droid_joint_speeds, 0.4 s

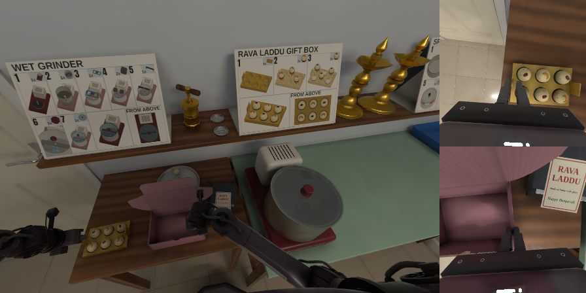R joints 7 9 -46 93 -18 -82 63, 396 20 873, 21 1 -98, 4 -100 0, 5. L joints -13 58 -3 82 -49 -23 69, 418 505 867, 31 2 -95, 7 -100 0, 14. Torso joints 889. Base. Head -9 46. Camera 134 -9 1601, 69 -11 -72, -15 -99 0

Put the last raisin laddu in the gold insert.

[0.00, 0.00, 0.00, 0.00, 0.00, 0.00, 0.00, 1.00, 0.06, -0.06, -0.08, -0.10, 0.07, 0.00, -0.09, 0.87, 0.000, 0.000, 0.000, 0.000, 0.00, 0.00]
